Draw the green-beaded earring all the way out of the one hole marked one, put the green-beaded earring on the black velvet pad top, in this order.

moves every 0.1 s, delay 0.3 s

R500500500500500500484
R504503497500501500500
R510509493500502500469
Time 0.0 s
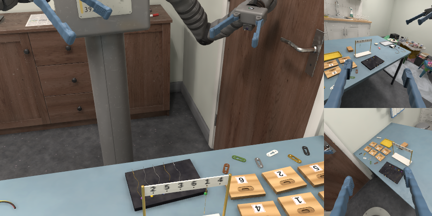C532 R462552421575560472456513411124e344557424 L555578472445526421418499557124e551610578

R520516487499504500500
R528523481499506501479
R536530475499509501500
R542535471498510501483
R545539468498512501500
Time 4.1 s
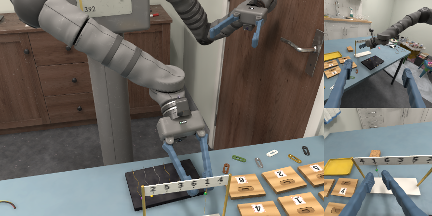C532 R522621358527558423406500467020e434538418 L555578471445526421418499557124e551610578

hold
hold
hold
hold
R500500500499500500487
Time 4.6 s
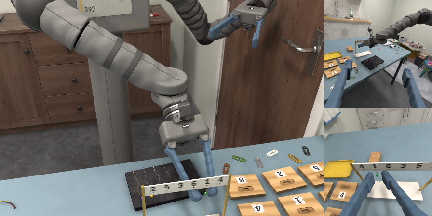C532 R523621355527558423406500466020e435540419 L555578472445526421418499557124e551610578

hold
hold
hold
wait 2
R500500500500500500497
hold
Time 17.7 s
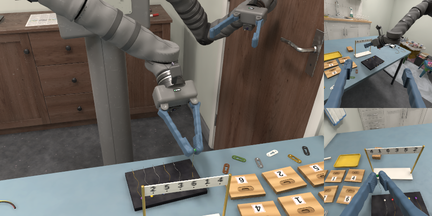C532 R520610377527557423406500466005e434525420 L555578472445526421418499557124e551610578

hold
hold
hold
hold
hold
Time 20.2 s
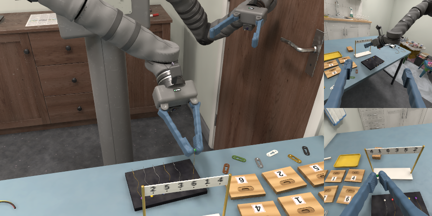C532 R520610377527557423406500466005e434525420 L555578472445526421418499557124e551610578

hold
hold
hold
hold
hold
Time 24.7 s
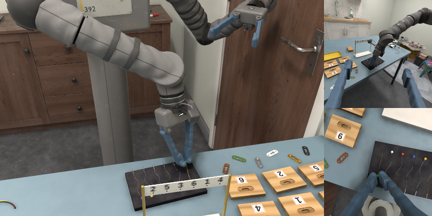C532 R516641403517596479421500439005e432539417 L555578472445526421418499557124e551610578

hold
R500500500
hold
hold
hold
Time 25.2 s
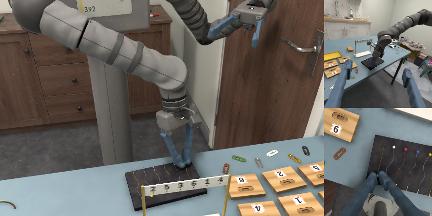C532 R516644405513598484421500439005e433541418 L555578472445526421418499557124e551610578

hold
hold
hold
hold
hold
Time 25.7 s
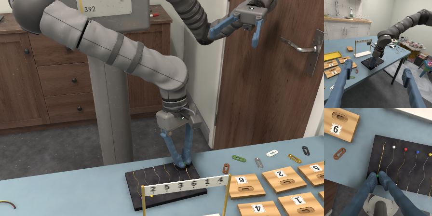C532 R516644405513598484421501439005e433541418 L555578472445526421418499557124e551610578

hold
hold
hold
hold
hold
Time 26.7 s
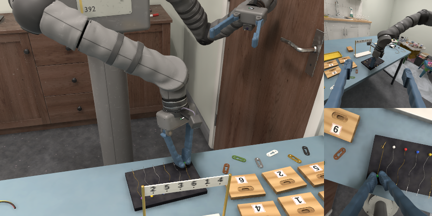C532 R516644405513598484421501439005e433541418 L555578472445526421418499557124e551610578

hold
hold
hold
hold
hold
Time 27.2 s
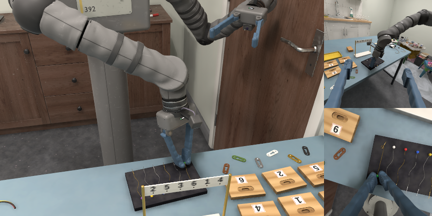C532 R516644405513598484421500439011e433541418 L555578472445526421418499557124e551610578

R500495500
R500490500
R500482500
R499475500500500500515
R498466501498500499500
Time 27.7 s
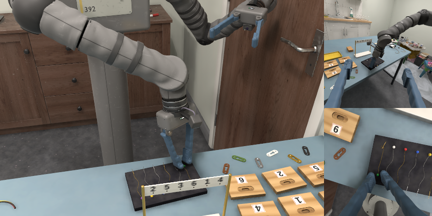C532 R516643405513598484421500439014e433541418 L555578471445526421418499557124e551610578

R497458503495500497530
R493453509493500495500
R489452515492500494523
R486456518492500494500
R485462520493500495500
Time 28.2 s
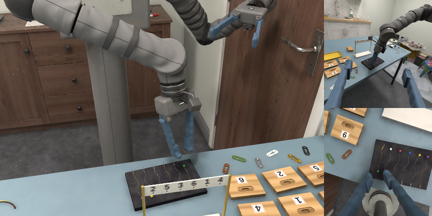C532 R515632405515597481421500439040e431534417 L555578471445526421418499557124e551610578

R486471518495500496500
R488479516e489477502
R492488511498500499500
hold
hold
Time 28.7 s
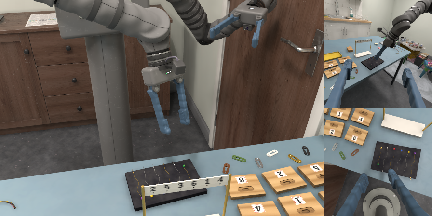C532 R510616412522593471421500439051e422519416 L555578472445526421418499557124e551610578

hold
hold
hold
hold
hold
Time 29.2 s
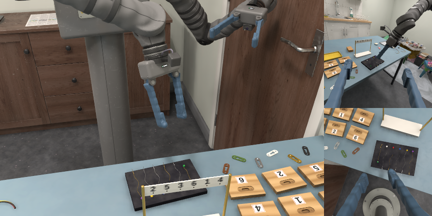C532 R508614414523593470421500439051e421515416 L555578472445526421418499557124e551610578

hold
hold
hold
hold
hold
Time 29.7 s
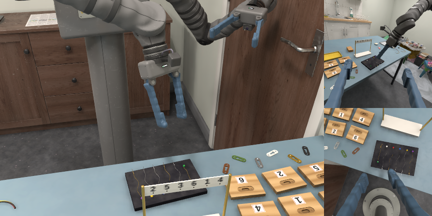C532 R508614414523593470421500439051e421515417 L555578472445526421418499557124e551610578

done
